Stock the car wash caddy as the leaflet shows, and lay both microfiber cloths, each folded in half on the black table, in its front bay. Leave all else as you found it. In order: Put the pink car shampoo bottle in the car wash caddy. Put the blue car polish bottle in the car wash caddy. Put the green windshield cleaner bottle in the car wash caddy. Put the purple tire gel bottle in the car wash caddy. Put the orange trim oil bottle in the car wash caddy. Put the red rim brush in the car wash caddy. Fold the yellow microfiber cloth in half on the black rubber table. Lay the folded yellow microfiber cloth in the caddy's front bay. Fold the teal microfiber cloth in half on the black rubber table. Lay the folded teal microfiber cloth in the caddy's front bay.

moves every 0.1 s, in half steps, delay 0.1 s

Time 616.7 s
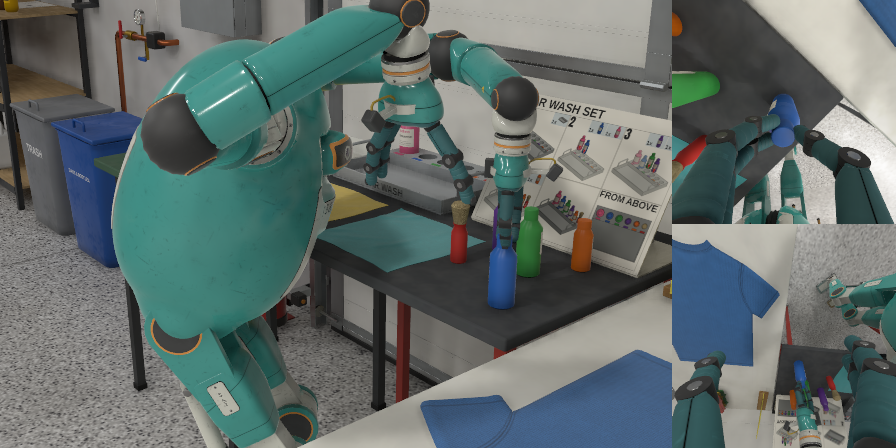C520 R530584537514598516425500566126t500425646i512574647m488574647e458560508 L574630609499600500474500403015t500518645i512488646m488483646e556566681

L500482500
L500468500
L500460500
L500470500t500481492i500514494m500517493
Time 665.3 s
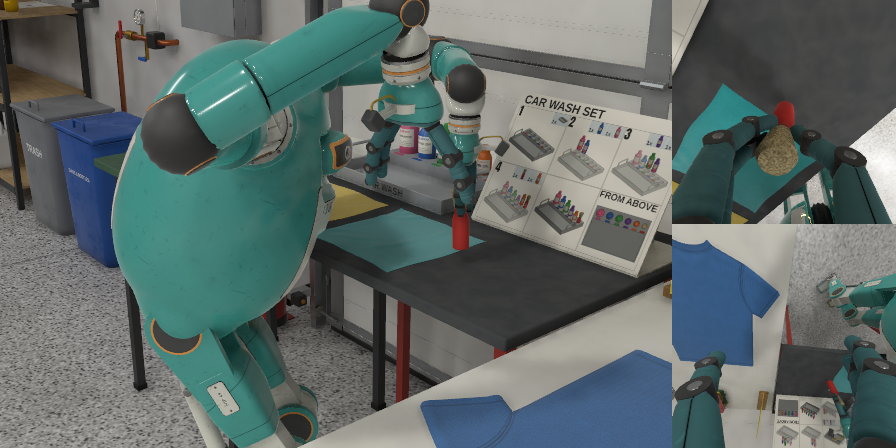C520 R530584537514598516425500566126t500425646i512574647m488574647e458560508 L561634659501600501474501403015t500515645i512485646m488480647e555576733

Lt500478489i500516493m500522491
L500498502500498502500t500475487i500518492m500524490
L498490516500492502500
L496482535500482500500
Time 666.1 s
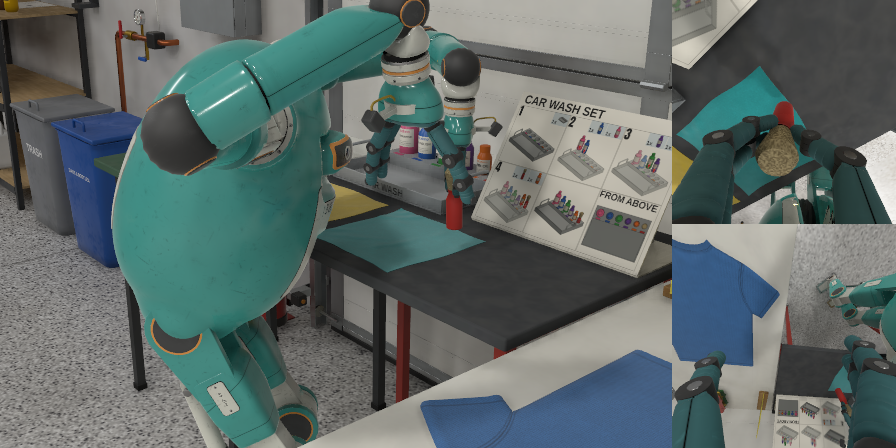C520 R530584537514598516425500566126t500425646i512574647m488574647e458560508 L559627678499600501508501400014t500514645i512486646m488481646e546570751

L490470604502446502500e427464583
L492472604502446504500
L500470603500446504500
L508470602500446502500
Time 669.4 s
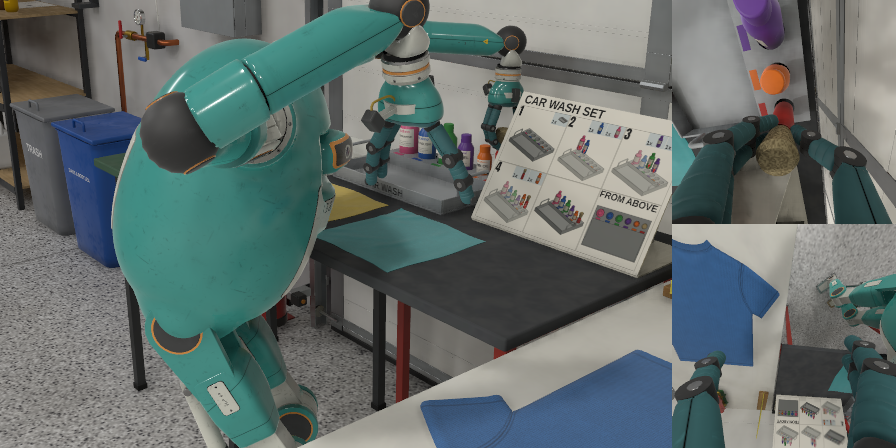C520 R530584537514598516425500566126t500425646i512574647m488574647e458559508 L600633767497600494590505542014t500515645i512486646m488481646e527571770

L500528500
L500524500
L500520500
L500512500t500477489i500516494m500525489
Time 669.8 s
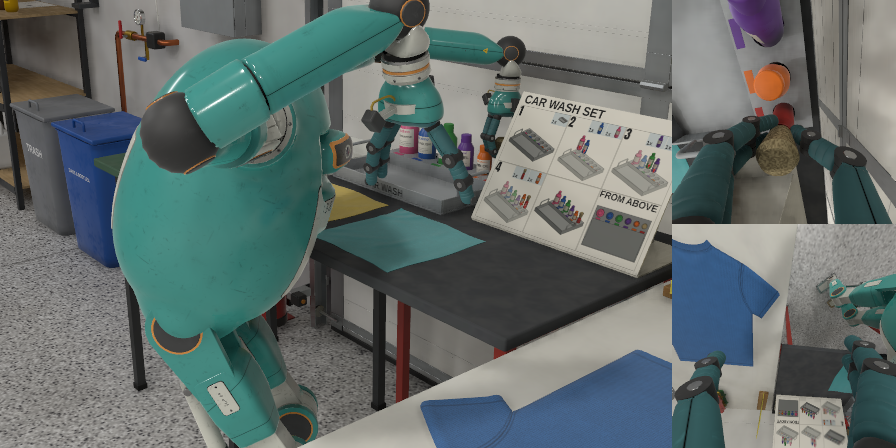C520 R530584537514598516425500566126t500425646i512574647m488574647e458559508 L600639767497600494590506542014t500515645i512486646m488481646e527573770

hold
hold
Rt500504500i500496500m500496500 Lt500482492i500512495m500519492
Rt500512500i500488500m500488500 L500498500t500494498i500504499m500507498
Lt500501500i500499500m500499500
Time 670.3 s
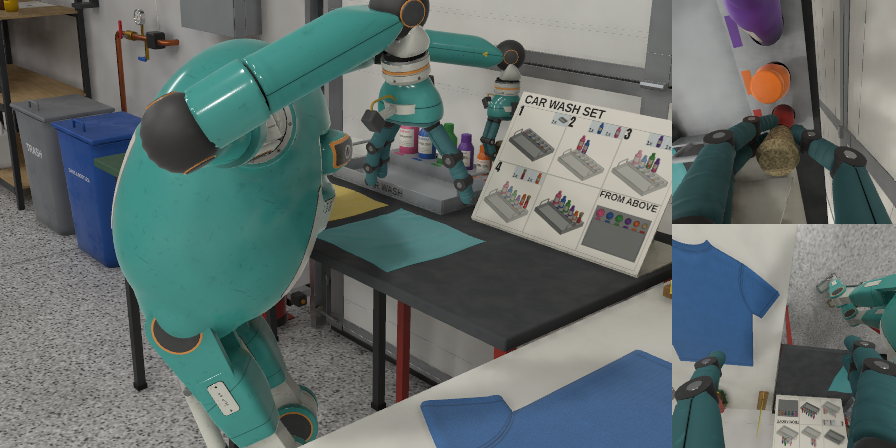C520 R530584537514598516425500566126t500428646i512571647m488571647e458559508 L600640767497600494590505542014t500515645i512486646m488481646e527573770

R500498500t500510499i500490499m500490499 L500496500t500502500i500498500m500498500
Rt500507499i500490499m500490499 Lt500502500i500497500m500497500
Rt500506500i500489500m500489500 L500496500t500503500i500496500m500496500
Rt500506500i500488500m500488500 L500496500t500514499i500486500m500487500
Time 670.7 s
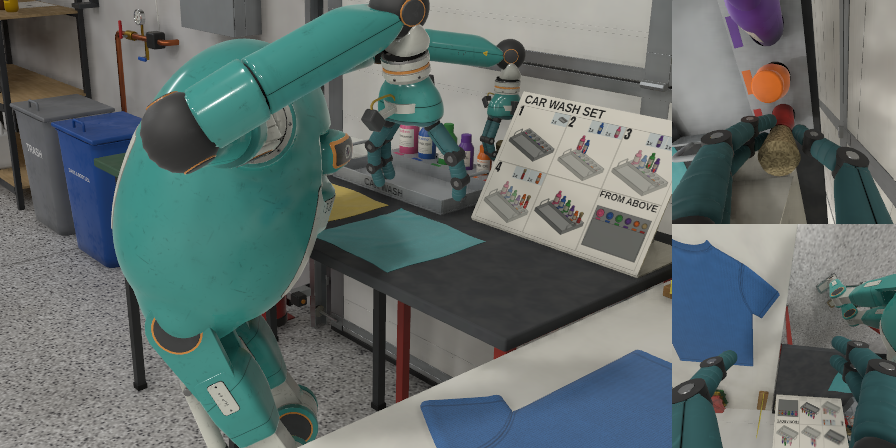C520 R530584537514598516425500566098t500441645i512556646m488556646e458559508 L600639767497600494590505542021t500518646i512483646m488478647e527573770

Rt500506500i500487500m500487500 L500494500t500521500i500480500m500481500
Rt500507500i500488500m500488500 L500478500t500519500i500482500m500485500
R500498500t500508500i500495500m500495500 L500456500t500511500i500488500m500493500
Rt500509500i500496500m500496500 L493434493
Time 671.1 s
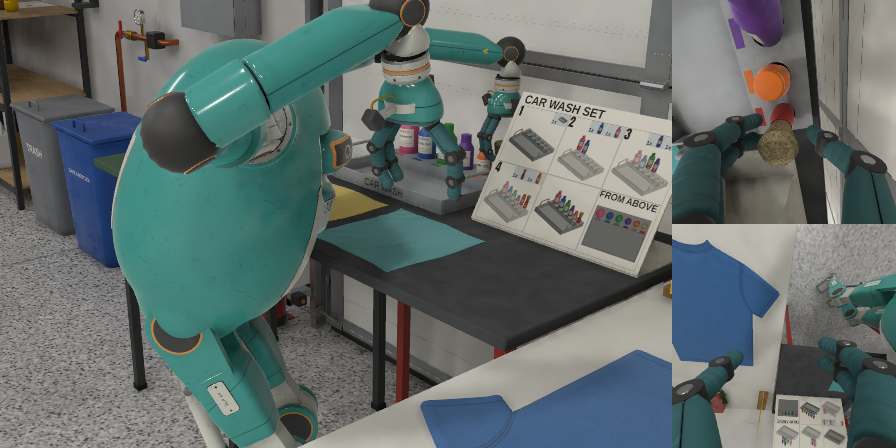C520 R530583537514598516425500566077t500448645i512542646m488542646e458559508 L600636767497600494590505543058t500538646i512465646m488461647e527571770

Rt500509500 L482424482502502500500
Rt500499500i500497500m500497500 L458436465502508500500
Rt500508500i500490499m500490499 L439458447502514500500
Rt500502500i500499500m500499500 L428474436502518500500
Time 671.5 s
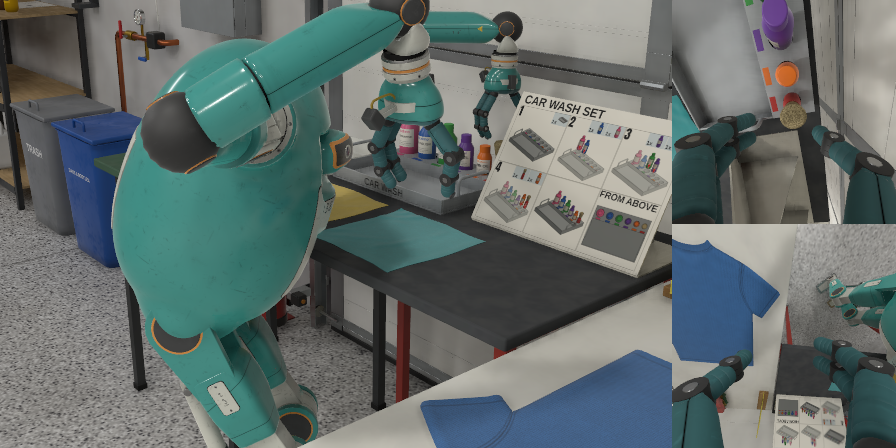C520 R530583537514598516425500566068t500455646i512539646m488539646e458559508 L593621762497600496592504539062t500540646i512461646m488461647e519564775

R500498500t500512499i500493500m500493500 L425486430500518500500
Rt500501500i500504501m500504501 L427490426500518500500
L430492420500518500500
Ri500505500m500505500 L440492414500516500500
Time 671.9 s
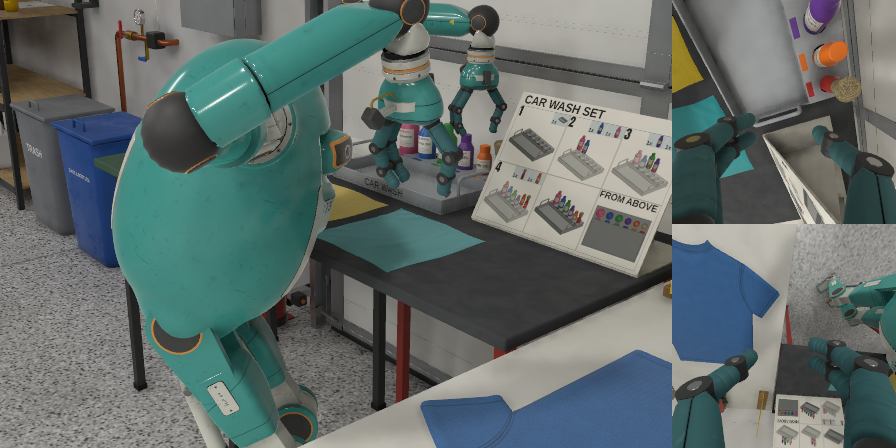C520 R530583537514598516425500566056t500462645i512536647m488536647e458559508 L577618746498600498597502526062t500540646i512461646m488461647e509560778

L451492409500516500500e504490496
L463494404500518500500e525494487
L470496399500518500500
L478496398502518500500
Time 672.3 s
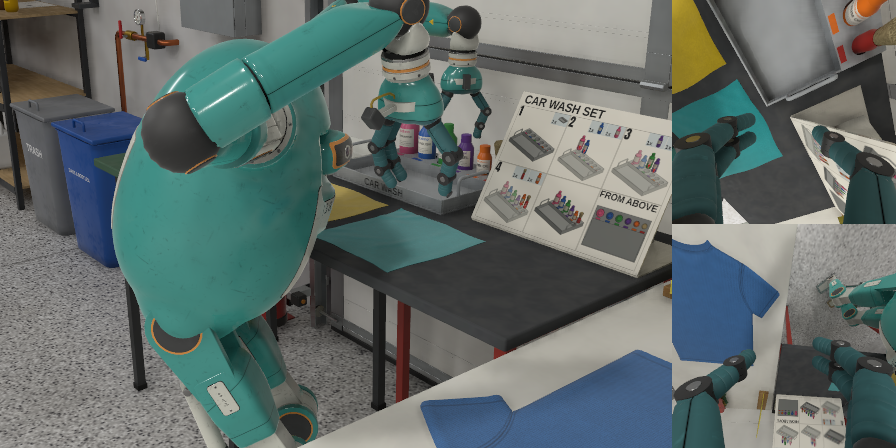C520 R530583537514598516425500566062t500460646i512539647m488539647e458560508 L567616726499600499599501513062t500540646i512461646m488461647e514559776

L484494399502518500500
L485496405500516500500
L488496417500512498500
L491498439500510498500
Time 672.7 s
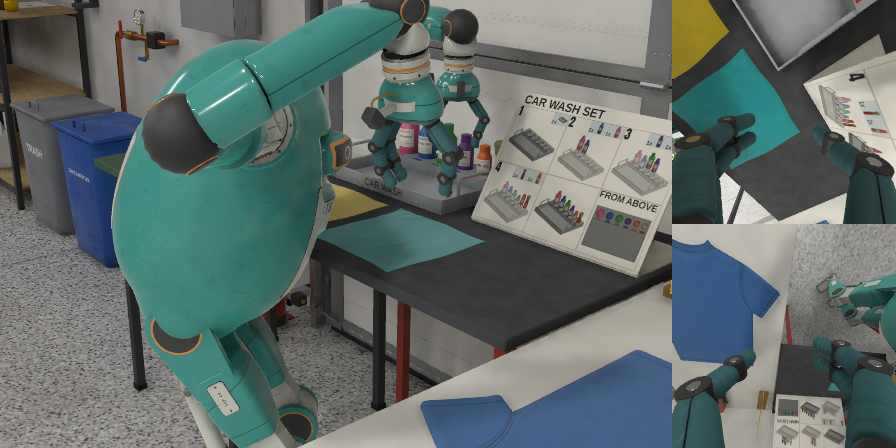C520 R530583537514598516425500566062t500460646i512539647m488539647e458560508 L563615705500600501600500501062t500540646i512461646m488461647e528561768

L493500459
L496502480498504500500
hold
hold
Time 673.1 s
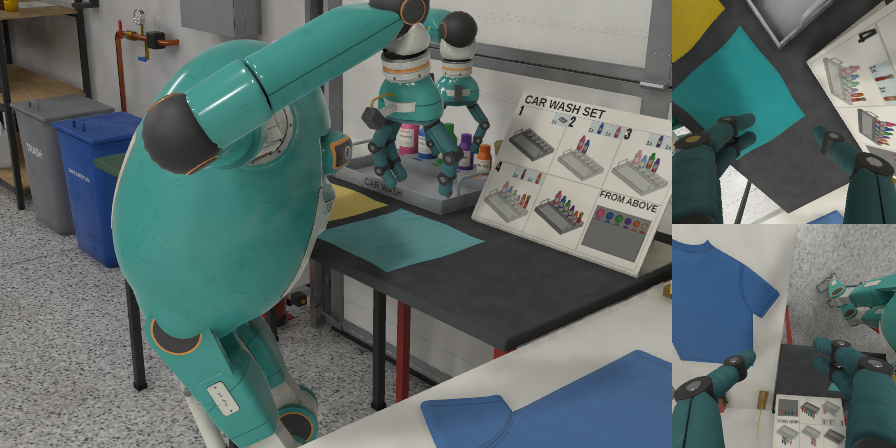C520 R530583537514598516425500566062t500460646i512539647m488539647e458560508 L562615697501600501600499496062t500540646i512461646m488461647e531562765

hold
hold
hold
R502502502502500500500
R503504506504498498500
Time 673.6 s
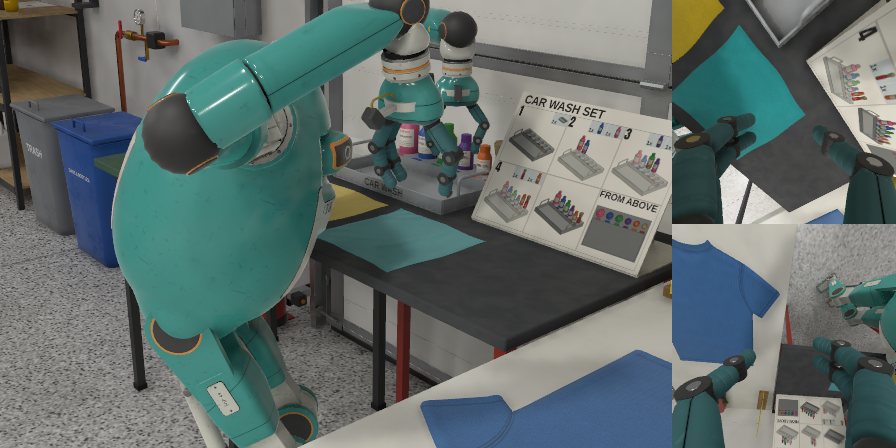C520 R530583537514598517425500566062t500460646i512539647m488539647e458560508 L562615697500600500600500496062t500540646i512461646m488461647e531562766

R505506507506498497500
R507506507508496497500
R509508509509496495500
R510510513511496493500e498518496
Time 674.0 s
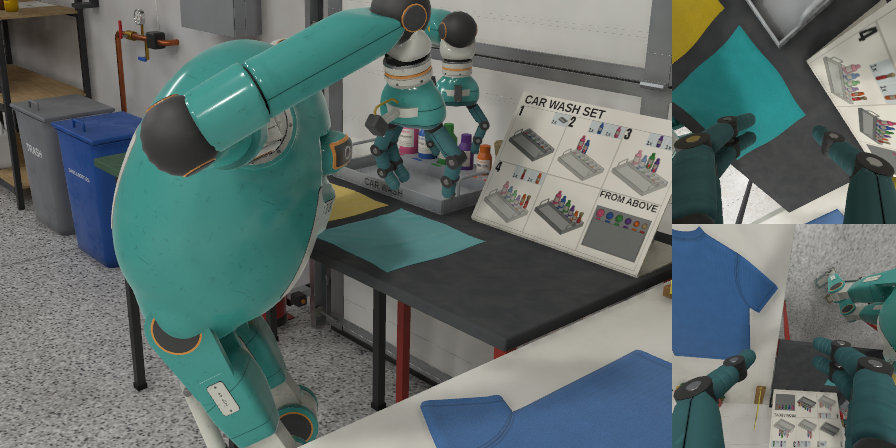C520 R531585539516596522423498564062t500460646i512539647m488539647e457560508 L562615697500600500600500496062t500540646i512461646m488461647e531562766

R512510515515494492500
R514510518517494492500
R516512520519494492500e498522496
R519512522521492489500e500526496
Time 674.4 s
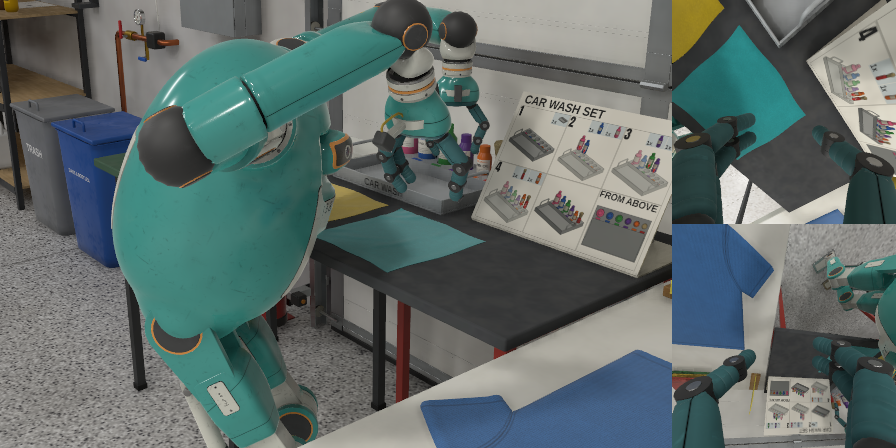C520 R535587543521591535420495560062t500460646i512539647m488539647e457565507 L562615697500600500600500496062t500540646i512461646m488461647e531562765

R521512524523492487500e498526496
R523512527523494487500e498528496
R526510529524494485500e500532496
R528510531528494485500e500536496
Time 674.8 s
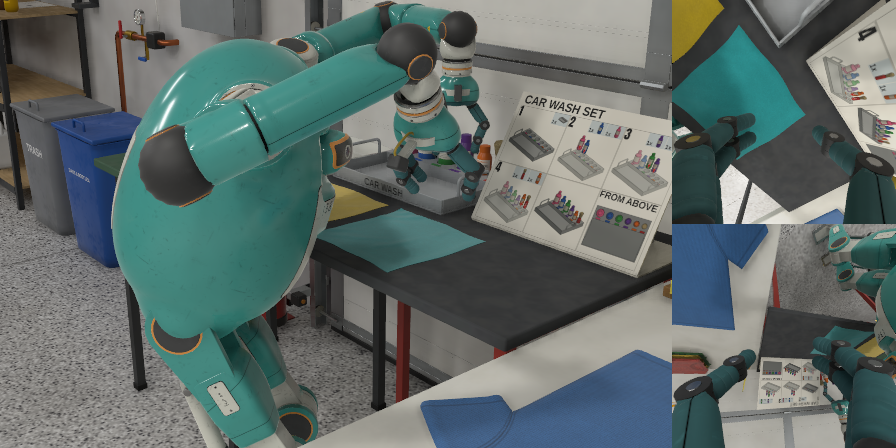C520 R540590549527581551417493555062t500460646i512539647m488539647e457571506 L562615698500600500600500496062t500540646i512461646m488461647e531562765

R530504533530494482500e504532498
R532506533532496482500e502538498
R534502534532498480500e504546498
R538500536534498480500e512546497
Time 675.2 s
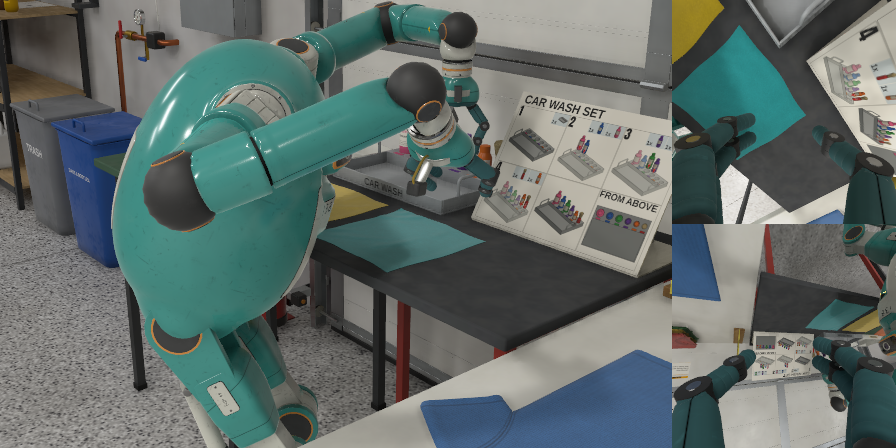C520 R547590557535563570414492550062t500460646i512539647m488539647e458579505 L562615697501600500600499496062t500540646i512461646m488461647e531562765

R541500538534498480500e514546500
R543498537536500482500e518546500 Le500496498
R545494539536502482500e520546502
R549494539536504482500e525548503
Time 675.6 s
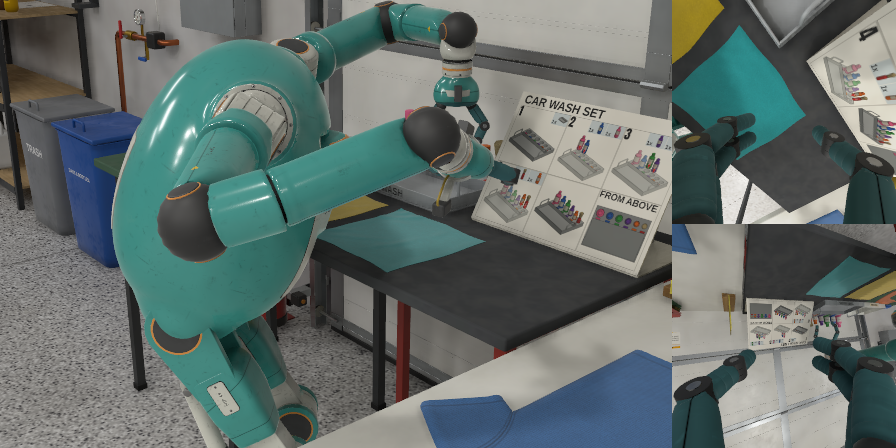C520 R557589566542537583412492547062t500460646i512539647m488539647e463588505 L562615697501600500600499496062t500540646i512461646m488461647e531561765

R551496538536504484500e529550505
R551494540536506484500e533550508
R553498542535508488500e537550510
R555502544533510490500e542548511
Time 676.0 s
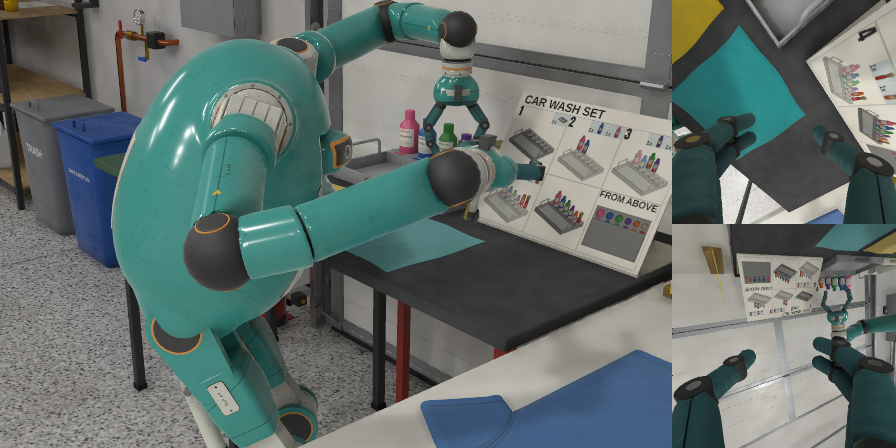C520 R569587576548508588413488548062t500460646i512539647m488539647e470599507 L562615697500600500600500496062t500540646i512461646m488461647e531561765

R556504548531510492500e546544515
R556508552530510497500e550540516
R555512556526510499500e552538518
R554520562523510503500e557536522
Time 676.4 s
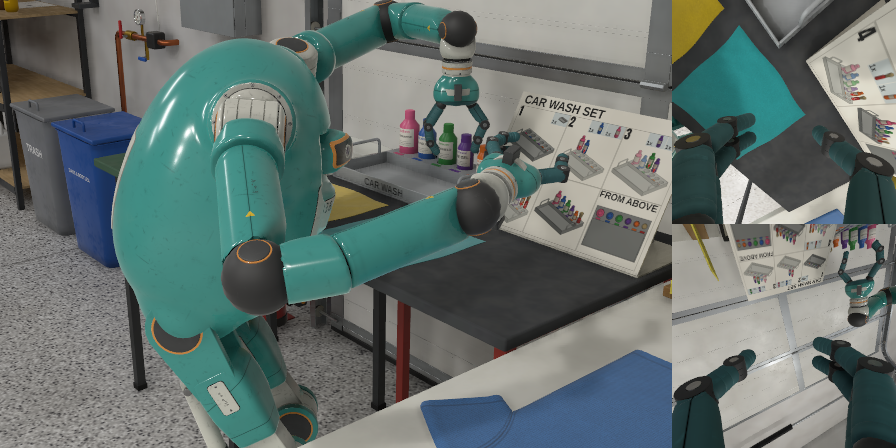C520 R581588587554487583416480551062t500460646i512539647m488539647e482608511 L562615697500600500600500496062t500540646i512461646m488461647e531561765

R551522571519510506500e561528523
R549530577515510508500e563522525
R546534583511508511500e568518528
R542532588506508513500e572512532
